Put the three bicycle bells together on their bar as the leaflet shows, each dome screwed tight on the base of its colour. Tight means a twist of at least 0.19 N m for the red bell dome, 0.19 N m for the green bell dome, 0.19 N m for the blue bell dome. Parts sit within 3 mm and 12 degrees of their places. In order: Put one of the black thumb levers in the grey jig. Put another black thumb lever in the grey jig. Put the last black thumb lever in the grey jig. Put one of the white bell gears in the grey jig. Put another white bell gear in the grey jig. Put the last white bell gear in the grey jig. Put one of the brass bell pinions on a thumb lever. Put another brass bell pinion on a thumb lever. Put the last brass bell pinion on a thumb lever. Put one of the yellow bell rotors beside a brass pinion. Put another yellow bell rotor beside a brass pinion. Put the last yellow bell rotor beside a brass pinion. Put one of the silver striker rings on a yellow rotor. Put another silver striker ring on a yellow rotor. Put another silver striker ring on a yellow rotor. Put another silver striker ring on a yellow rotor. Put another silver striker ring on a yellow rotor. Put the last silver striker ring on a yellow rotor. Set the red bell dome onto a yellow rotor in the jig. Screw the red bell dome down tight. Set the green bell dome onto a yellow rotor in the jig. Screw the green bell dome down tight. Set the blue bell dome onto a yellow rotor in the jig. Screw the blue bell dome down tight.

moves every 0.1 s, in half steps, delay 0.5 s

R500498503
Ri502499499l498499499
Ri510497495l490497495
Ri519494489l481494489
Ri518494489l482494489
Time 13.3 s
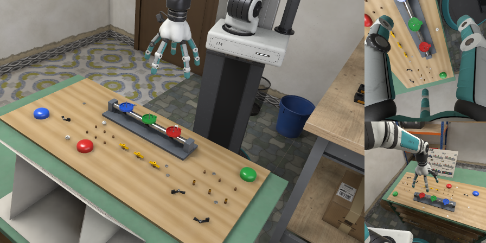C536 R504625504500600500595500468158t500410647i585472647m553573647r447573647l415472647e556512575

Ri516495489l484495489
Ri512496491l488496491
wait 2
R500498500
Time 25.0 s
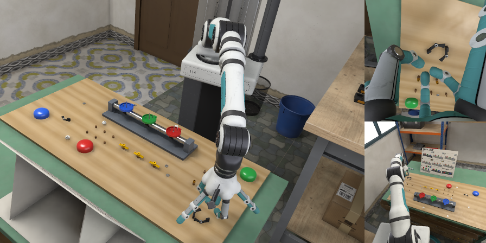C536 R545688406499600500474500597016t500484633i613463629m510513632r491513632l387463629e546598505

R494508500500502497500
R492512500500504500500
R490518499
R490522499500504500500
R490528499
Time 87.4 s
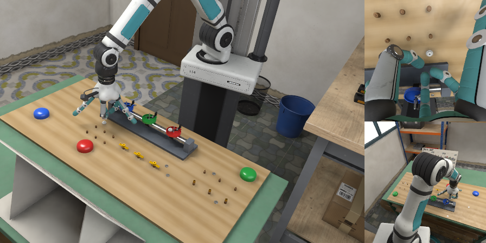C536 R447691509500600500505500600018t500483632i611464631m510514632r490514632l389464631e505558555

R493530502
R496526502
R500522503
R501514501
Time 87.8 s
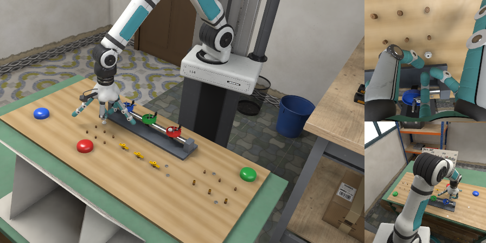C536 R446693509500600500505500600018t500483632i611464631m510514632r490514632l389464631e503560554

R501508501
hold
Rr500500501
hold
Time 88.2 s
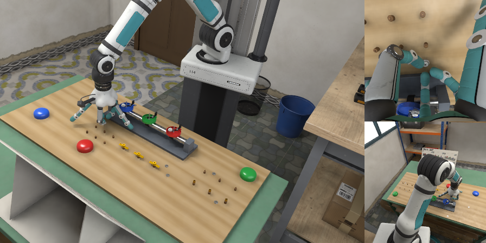C536 R444699509500600500505500600018t500483632i611464631m510514632r490514632l389464631e500563552

hold
Rt500503500m498497500r502498500l499499498
Rt500505500m497496500r503497500
Rr503496500
Rt500501500m500499500r501500500
R501500501t500502499i500500499m499498499r501498499l497500498
Rt500503498i497501502m498497498r502498498l500501500
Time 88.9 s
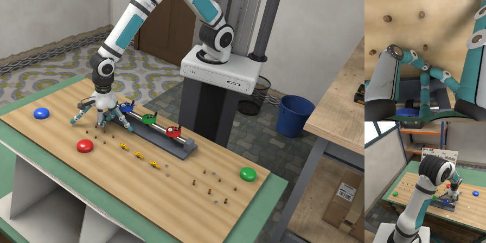C536 R444701509500600500505500600017t500484632i611464631m510514632r490513632l389464631e500564551

Ri495502504l503501503
Ri496501503l505502504
Ri498501501r502498499l506502505
Rl506502505
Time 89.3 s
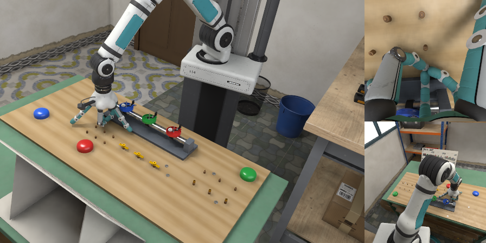C536 R444701509500600500505500600010t500488632i611464631m508511633r492511632l391464633e499564551

Ri501500499l506502504
R500494500l502501502
R501484501
R504462501l501500501
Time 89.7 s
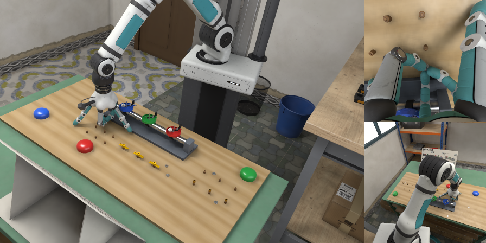C536 R444701509500600500505500600007t500489631i601467639m507509632r492510632l395466636e499564551

R507438501t500501500i506498496l499499499
R520422499500496500500i507497495m499500500r501499499l497499497
R541416500500490500500i507497495l496498497
R565424497500484500500i505498496l495498496
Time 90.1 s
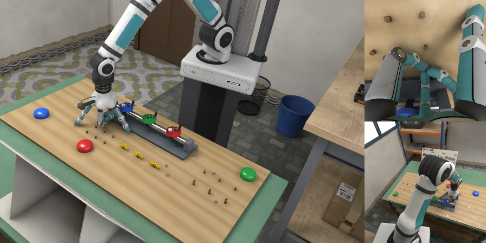C536 R444700509500600500505500600007t500489631i598468641m507509632r493510632l399467639e500563552

R587444493500478500500l495498496
R602466493500476500500m499499499
R609484494501474499500t500501499r501498499
R602496495500474497500t500502499i501500499m498499499l498500498
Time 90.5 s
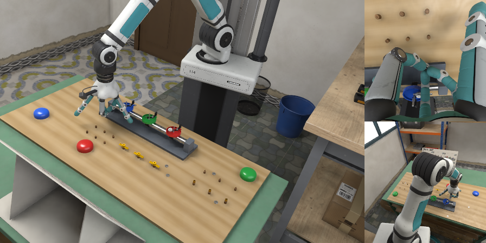C536 R449685509500600500502500600007t500489632i603466638m507509632r493510632l399467639e509555557

R586500495500478497500i500501500m498498499r502498499l499500499
R565498497500484497500i499501501
R541498500499490499500l499500499
R521500500500494500500l498499498
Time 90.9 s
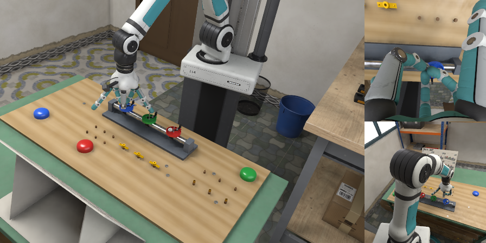C536 R469676507499600500485500599007t500489632i604466637m507509632r493510632l397466638e523547562

R507500501l497499497
Ri502499498l495498496
Rm498499499l494498495
R500498503499500499500i503499498l493498495
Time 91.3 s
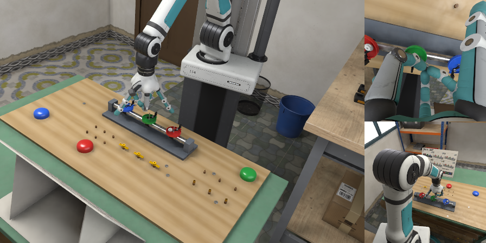C536 R484676506500600500472500596006t500490632i602467639m507508632r493510632l400467640e530544565

Rt500501499r501499499
Ri505498496m499499499l494498495
R500500500
R500504500i504499497l497499498
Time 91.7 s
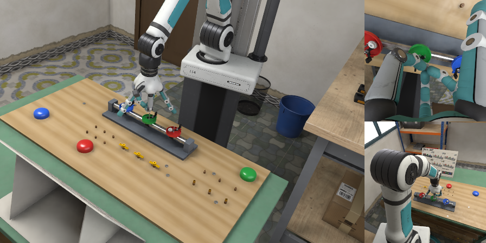C536 R485676506500600500471500596006t500490632i602467639m507508633r493510632l400468640e530544565

R500508500
R499514501
R499518501
R500520500
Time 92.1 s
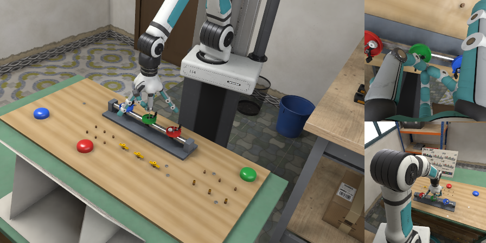C536 R485676506500600500471500596006t500489632i605466637m507508633r493510632l396466637e530544565

R500516500
R500510503l501500500
R500506503
R500504503l502501501
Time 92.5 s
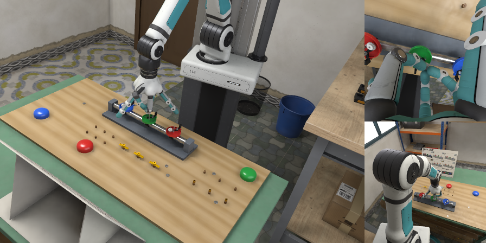C536 R485680506500600500471500596006t500489632i607465634m507508633r493510632l393465634e529545563

R499504501l502501502
R499504501
hold
Rt500502499m498499499l502501501
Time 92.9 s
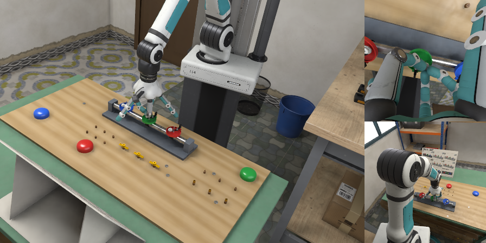C536 R485682505500600500471500596006t500489632i608465634m507508633r493510632l394465635e527546561

Ri499500501r502498499l502501501
Rt500503498i497500502m498498498l503501502
Ri497501502l505501503
R501498501
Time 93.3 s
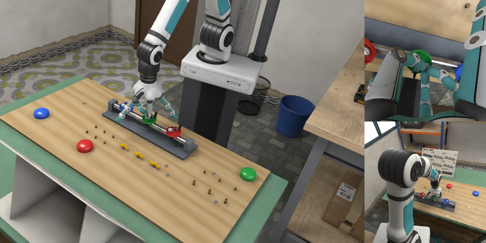C536 R485683505500600500471500596006t500489632i608465634m507508632r493510632l396466636e527546561

R501494501t500502499i497501502m498499499
Ri496501503r501499499l501500500
R500496500l499500499
Ri498500501l497499498
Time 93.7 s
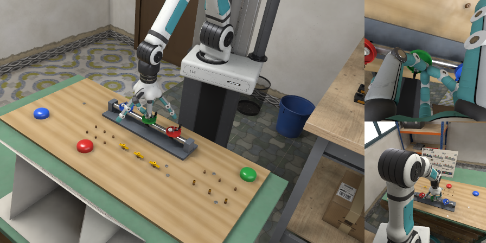C536 R485683505500600500471500596006t500489632i605466636m507508632r493509632l399467639e527546561

R500502500t500501499i501500499m499500499r501499499l496499498
R499504501i503499497l495498497
R499504501i505499496l495499497
Ri505499497l496499497
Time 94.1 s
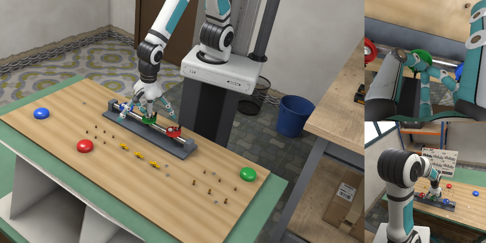C536 R485683505500600500471500596006t500490632i601467639m507508633r493510632l402468640e527546561

Rt500502499i502499499m498499499l498500499
Ri498500502r502498499l501500501
Rt500503498i497501502m498498499l505501504
R500502503i497501502
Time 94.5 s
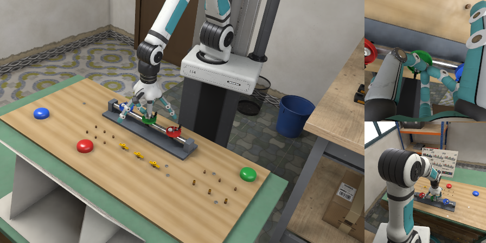C536 R485683505500600500471500596006t500489632i603467637m507509632r493510632l397466637e527546561

R500500503
R500496503i497501502
R500494503t500502498i497501502
R502494504m498499498r501499499l499500499
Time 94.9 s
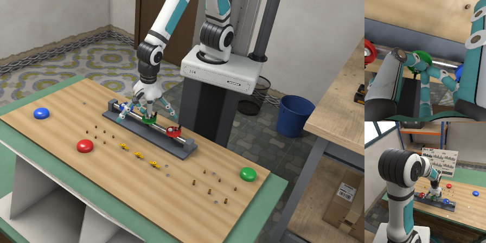C536 R485683505500600500471500596006t500489632i604466637m507508632r493510632l396466637e527546561

R502498507t500501499i500500499l498500498
R500502506i503499498m498499499r501499500l497499498
R500504503i504499497l497499498
R501504501r501499499
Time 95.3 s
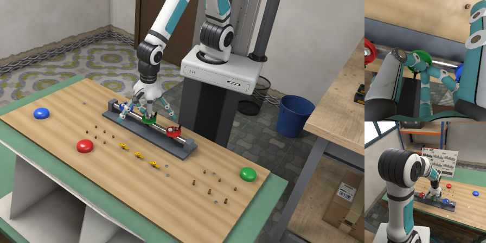C536 R485683505500600500471500596006t500490632i601467639m507508633r493510633l400467639e527546561

R501502501l499500499
hold
Ri502499499m499500499
Ri503499498l498499498
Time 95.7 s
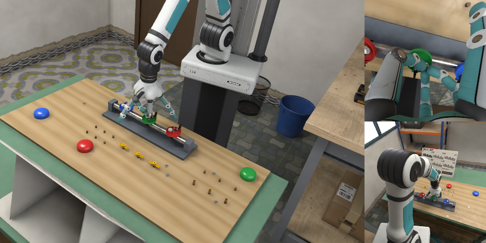C536 R485683506500600500471500596006t500490632i602467637m507509633r493510633l396466637e527546561

Rl497499498
R499502501l498499498
R499504501m499499499l500500499
R499508501i499500501l501500501
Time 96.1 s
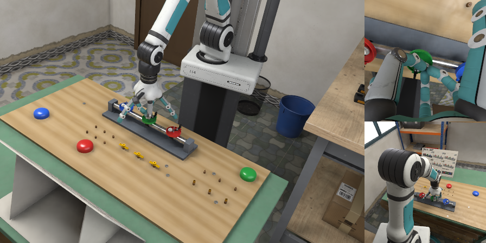C536 R485683506500600500471500596006t500490632i604466636m507509633r493510633l396466636e527546561

R499508501i498501502l502501502
R500506503i497501502l503501502
R501502501i499500501l502501501
Ri499500500l502501501
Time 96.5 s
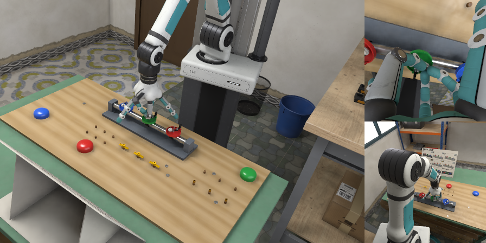C536 R485684506500600500471500596006t500490632i606465635m507509632r493510633l394466635e527546561

Ri499500501m498499499
Ri500501500
Ri501500500m499499499
Rt500499500m500499500r501500500l499500500
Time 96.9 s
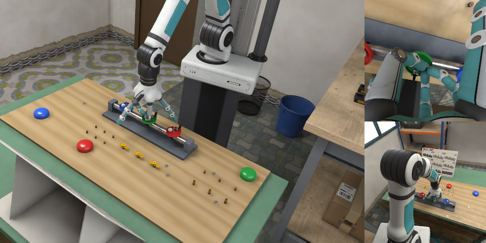C536 R485686506500600500471500596006t500490632i604466637m507509632r493510633l397466637e526547560

Rm500501500r500501500
Rm501501500r499501500
Rt500497500i502499498m502503500r498503500l498499498
Rt500494500i505498496m503505500r497504500l495498495
Ri506498494m502504500r498503500l493497494
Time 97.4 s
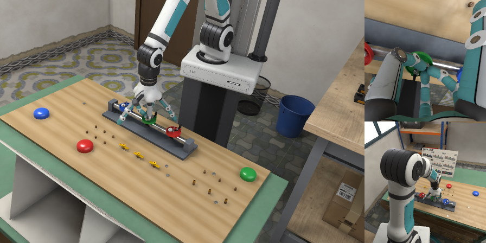C536 R485686506500600500471500596006t500490632i605466636m507509633r493510633l397467637e526547560

Rt500497501i506498495l493498495
hold
Rl498499498
R499492501i501500499
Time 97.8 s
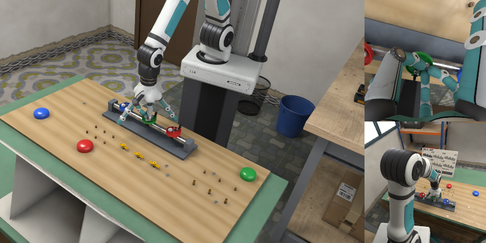C536 R485686506500600500471500596013t500486632i606466635m509511633r491512632l395466635e526547560

R499482501
R501468499500498500500
R505452494500492500500
R515452481500480500500
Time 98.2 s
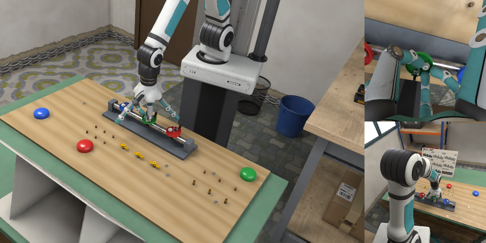C536 R485686506500600500471500596018t500483633i612464630m510513633r490514633l389464631e526547560

R527464465500462500500
R540482447500444500500
R551492430500426500500
R560498417500414500500
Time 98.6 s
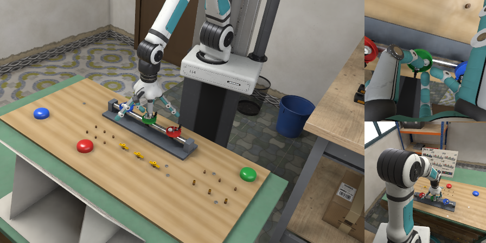C536 R485679505500600500469500595018t500483633i613464629m510514633r490514633l389464631e529545563

R565498411500408500500
R567500409499406499500
R565498411499404499500
R564500409499404499500
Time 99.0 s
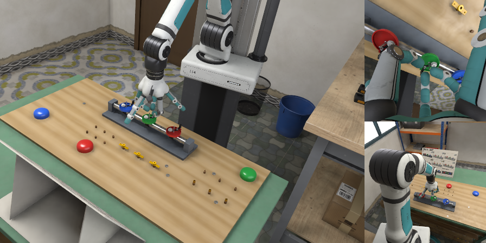C536 R493674494500600500434500575018t500483633i613464629m510514633r490514633l389464631e532545560

R565502408499404499500
R565514411499406499500
R564530412499408499500
R557546420499416499500
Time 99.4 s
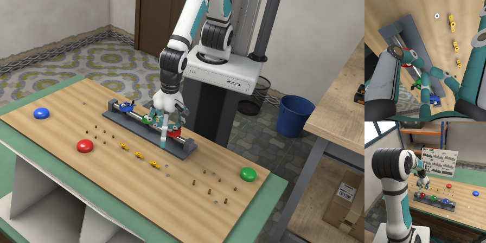C536 R507675474499600500401499515018t500483633i613464629m510514633r490514633l389464631e534549550

R547558434499430499500
R535554453499448499500
R521538471499466499500
R511518485497482500500
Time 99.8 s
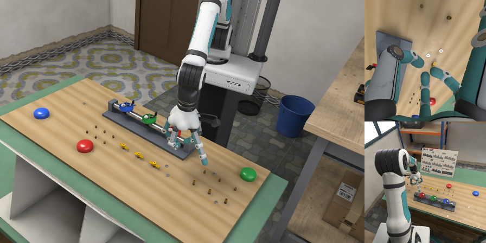C536 R521678454500600500415500448018t500483633i613464629m510514633r490514633l389464631e538557536

hold
hold
hold
hold
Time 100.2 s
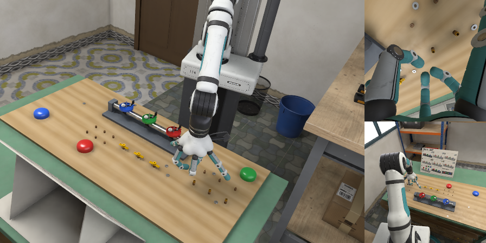C536 R529689442500600501443501418018t500483633i613464629m510514633r490514633l389464631e540567524

hold
hold
R497498503
hold
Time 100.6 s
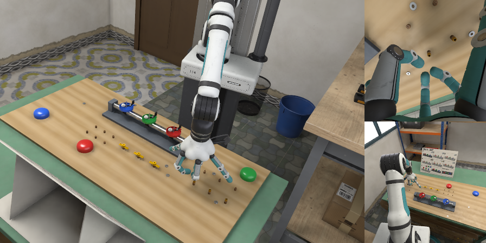C536 R530690442500600500445500416018t500483633i613464629m510514633r490514633l389464631e540567524

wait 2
R501502501
R504506498
R508512497
R511518497
R508524497
R506528497
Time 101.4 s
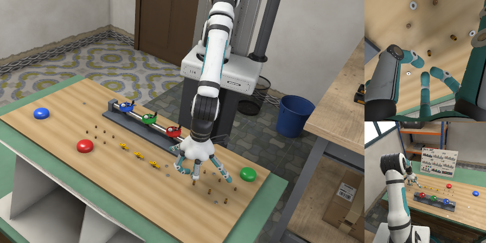C536 R530690442500600500445500417018t500483633i613464629m510514633r490514633l389464631e540567524

R503526500
R500520503
R497514503
R499508501
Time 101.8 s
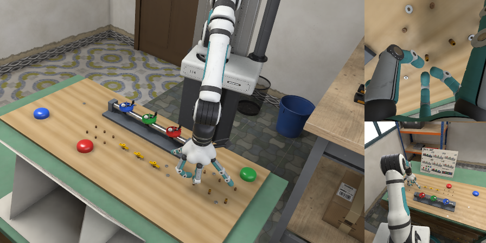C536 R532694440500600500445500417018t500483633i613464629m510514633r490514633l389464631e541570522

hold
hold
hold
Rt500504500m498497500r502497500
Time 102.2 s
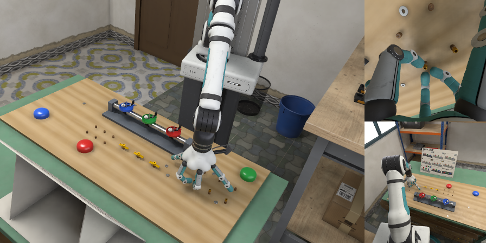C536 R532699440500600500445500417018t500483633i613464629m510514633r490514633l389464631e541572519

Rt500505500m497496500r503496500
Rt500505500m497496500r503496500
Rt500505500m497496500r503496500
Rt500505500m497496500r503496500
Rm497496500r503496500
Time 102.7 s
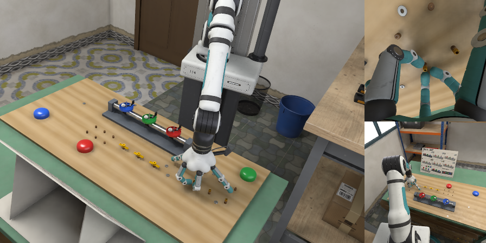C536 R532700440500600500445500417017t500484633i613464629m510513633r490513633l389464631e541573519

Rt500502498m499499498r501499498
Rt500504496i496501504m498498496r502497496l501500500
Ri494502505l504502503
Rl505502505
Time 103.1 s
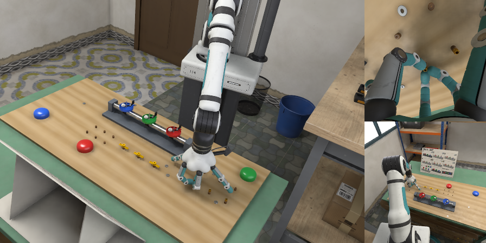C536 R532700440500600500445500417006t500490634i613464629m507509634r493509634l389464631e541573519

Ri494502505l504502503
Ri494502505l502501502
hold
R499492501i494502504m498498499l504501503
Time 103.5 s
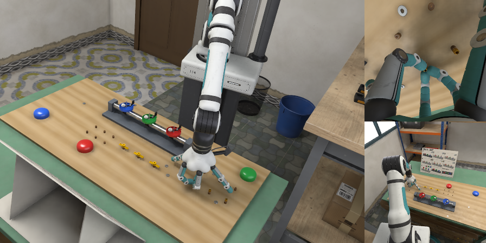C536 R532700440500600500445500417005t500491633i610464632m507508632r493509633l392465634e541573519

R499482501l503501502
R495462509500498500500
R485440519500496500500i496501502r503498498
R470424535500492500500i496501503l502500501
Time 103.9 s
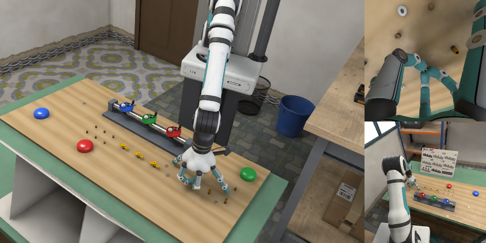C536 R532700440500600500445500417005t500491633i603467638m506509632r493509633l396467637e541573519

R456418552501486499500i495501502
R441430571501480499500
R427452585500476500500i499500500m499497498r503497497l502501501
R418474596501474501500i500500501l502501501
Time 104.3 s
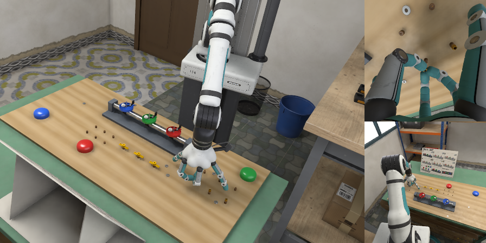C536 R531692442500600500446500416004t500491633i598468640m506509632r493508633l400468639e540568523

R415490599501474501500
R415498599501474501500i499501501l503501501
R415500599500474500500i501500499r503498497l503501502
R415498599500474500500
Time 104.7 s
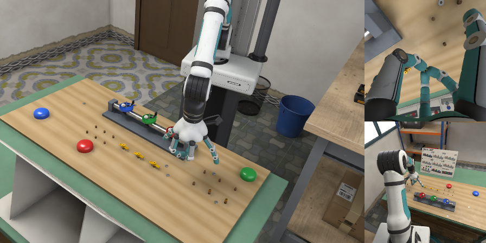C536 R519678455500600499458499409005t500491633i593469643m506509633r493509633l402468641e537556537

R414498600501474501500i500500499
R414500600501472501500
R415500599501472501500
R417498597501474501500
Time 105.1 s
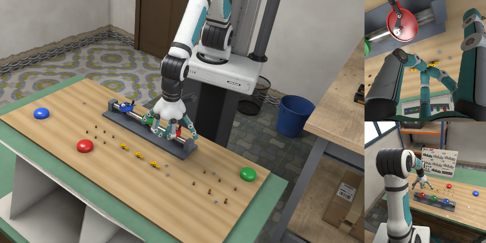C536 R501677476500600499477499403004t500491633i594470643m506509632r493508633l405469642e532550550

R418498596501474501500
R425500588501476501500
R438500574501480501500
R456500554501486501500
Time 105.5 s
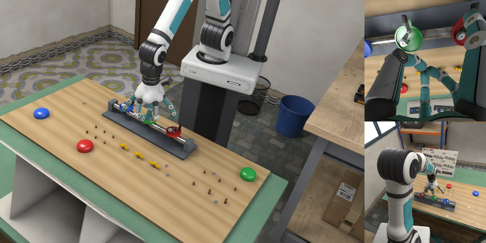C536 R483677498501600499497499400004t500491633i594470643m506509632r493508633l406469643e527547560

R470498535501492501500
R482498519501496501500
hold
hold
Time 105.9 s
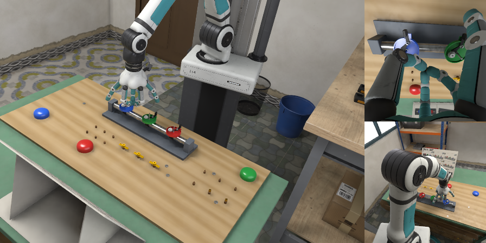C536 R468677516501600499514499401004t500491633i594470642m506509632r493508633l406469643e523546566

R501500501501500501500
hold
hold
R500500500
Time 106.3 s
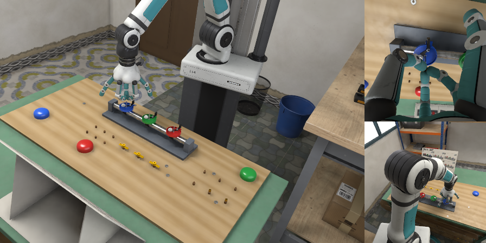C536 R464677521501600500518500402004t500491633i594470642m506509632r493508633l406469643e522546568

R500504500i500500501m499498499r504498497l500500499
R500510500
R501512501
R501510501
R501508501
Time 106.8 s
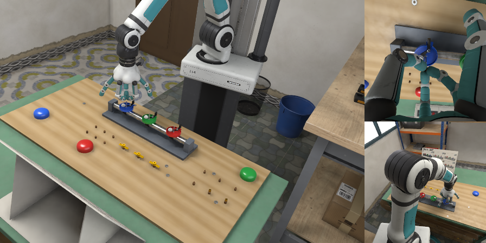C536 R464677521500600500518500402004t500491633i594470642m506509632r493508633l406469643e522546567

R500506503
R500504503
hold
R499500501
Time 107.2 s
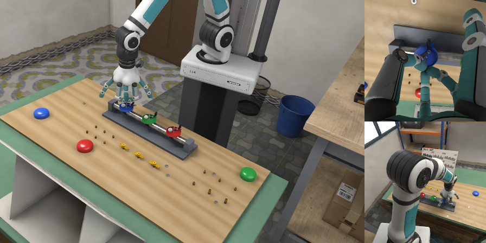C536 R464680521500600500518500402004t500491633i594470643m506509632r494509633l407470643e521546566

hold
R500498500
R501498499
hold
